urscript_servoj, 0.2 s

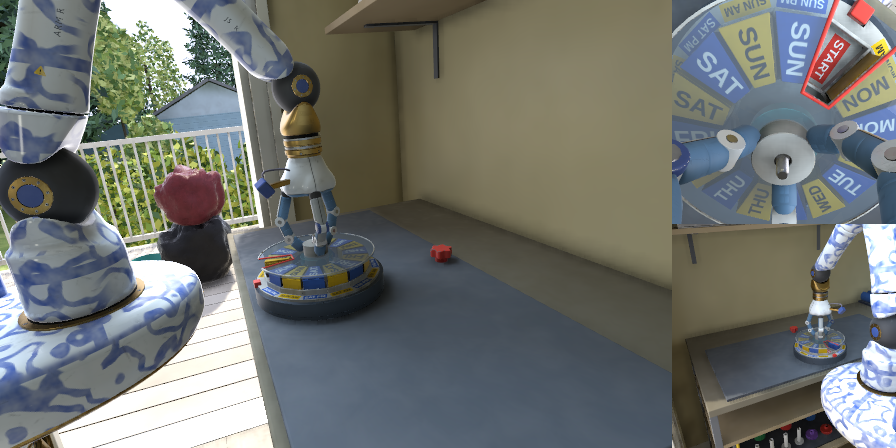R joints 26 13 7 126 -2 41 -89, 393 -117 98, 0 0 -100, 32 95 0, 36, tips 0 -26 145, 22 13 145, -22 13 145. Torso joints 489. Base. Camera 46 -650 318, 57 77 -29, 78 -62 -10
servoj([0.4477, 0.2317, 0.1199, 2.1941, -0.0420, 0.7174, -1.5448])
rq_move(191)
set_thumb([0.000, -0.026, 0.145])
set_index([0.022, 0.013, 0.145])
set_middle([-0.022, 0.013, 0.145])
set_torso([0.489])
set_base([0.000, 0.000, 0.0000])

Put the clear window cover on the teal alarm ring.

servoj([0.4478, 0.2305, 0.1199, 2.1940, -0.0420, 0.7187, -1.5450])
rq_move(217)
set_thumb([0.000, -0.012, 0.140])
set_index([0.004, 0.002, 0.136])
set_middle([-0.004, 0.002, 0.136])
set_base([0.000, 0.000, 0.0001])
